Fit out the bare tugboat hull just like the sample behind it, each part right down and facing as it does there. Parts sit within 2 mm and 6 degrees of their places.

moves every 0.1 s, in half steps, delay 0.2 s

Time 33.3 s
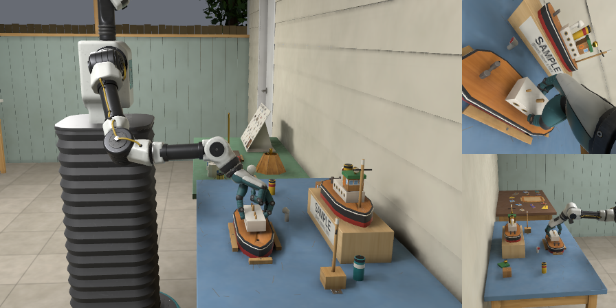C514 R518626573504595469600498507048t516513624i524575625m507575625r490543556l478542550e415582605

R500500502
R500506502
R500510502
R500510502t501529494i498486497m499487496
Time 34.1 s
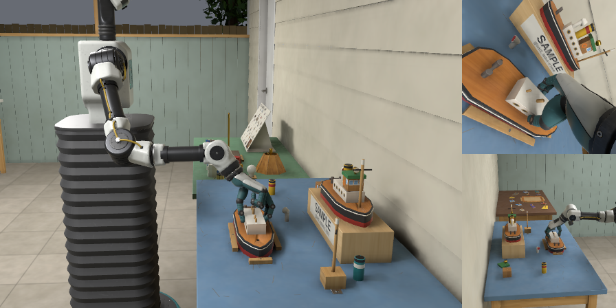C514 R518629573504595469600498507049t515512624i524575625m507575625r490543556l478542550e416583607

Rt500492500i500513500m500513500r500498504l500498504
Rt500494500i499510500m500510500r500499504l500499503
Rt499498500i499506500r500498507l501498506
Rr500500504l501499502
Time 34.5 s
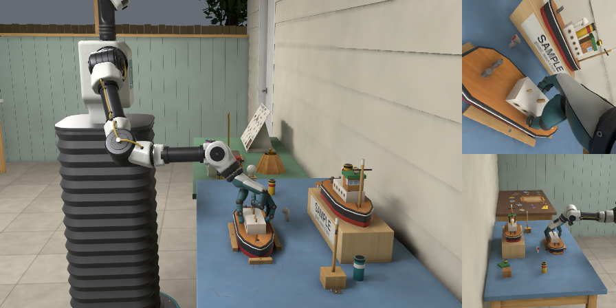C514 R519629573504595469600498507060t516507624i525581625m507581625r490543556l478541551e416583607

Rt500502500r500500504l501498503
Rt500502500r500500502l501499503
Rr500500502
Rr500500502l500500502
R498492502r500500502
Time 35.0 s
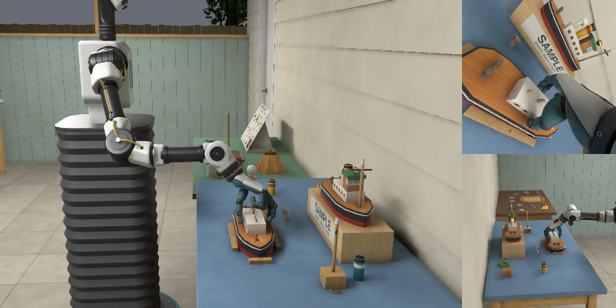C514 R518629573504595469600498508068t515505624i524588625m507588625r490541564l479539557e416583607

R498476502r500499501l500501501
R498454502r500499501
R498434500500496500500
R500422500498490500500t500502500m500499500
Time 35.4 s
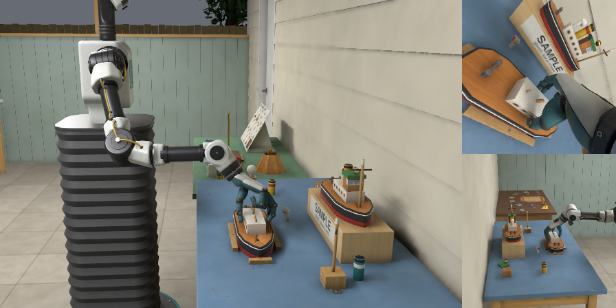C514 R518627573504595469600498508067t515506624i524588625m507588625r490541566l479539559e415582606

R502426500494482499500t500501500i500499500
R504436500492474499500
R504442500492470499500
R506444497492468499500t500502500
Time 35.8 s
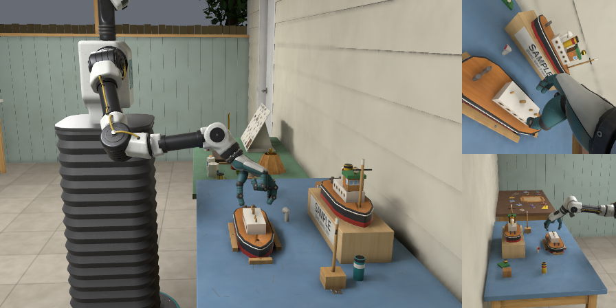C514 R519613573507594467599498515066t515507624i524588625m507587625r490540566l479539560e414576599

R506446497492468499500t500501500i500499500m500499500
R504448498492470497500
R504448498494470497500
R502454498494474497500
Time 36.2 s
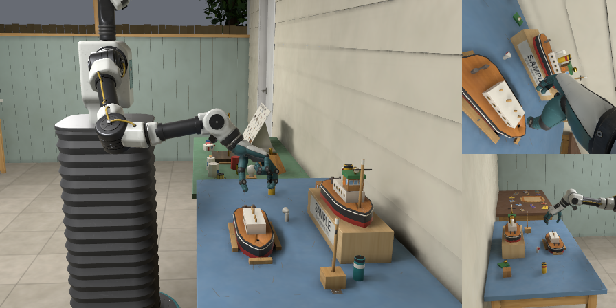C514 R520602572516592464593499537064t515508624i524587625m507587625r490540566l479539560e413568592

R502470500496484498500
hold
hold
hold
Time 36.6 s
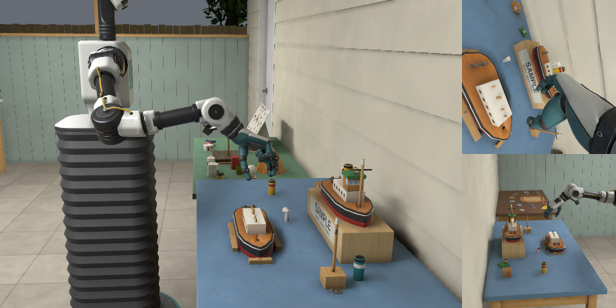C514 R521594571524590463585499552064t515508624i524586625m507586625r490540566l479539560e412560587

hold
hold
B500499506
B500496516
B500493527
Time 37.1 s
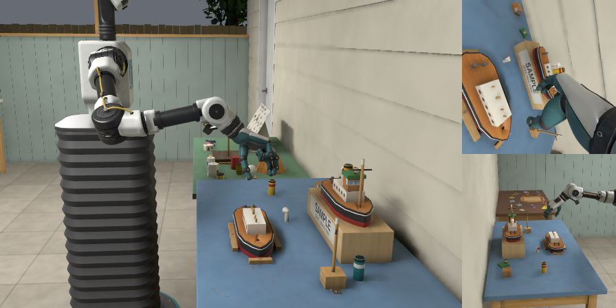C514 R522594571524590463585499553064t515508624i524586625m507586625r490540566l479539560e412560587

B500490538
B501488548
B501486557
B501484565
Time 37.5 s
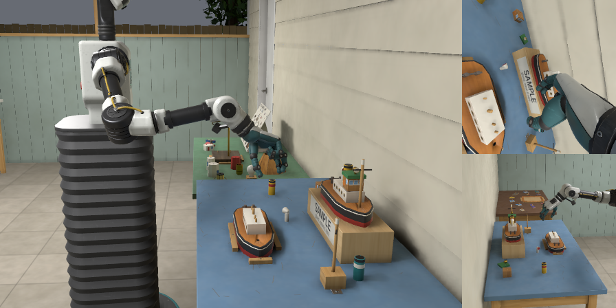C514 R532593579527590465580499559064t515508624i524586625m507586625r490540566l479539560e422560587

B501483570
B501482574
B501481577
B502481578
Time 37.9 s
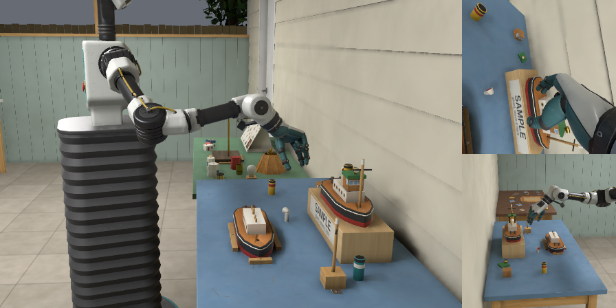C514 R551594599532590470570499572064t515508624i524586625m507586625r490540566l479539560e444560589

B502482576
B501482574
B501483569
B501484565
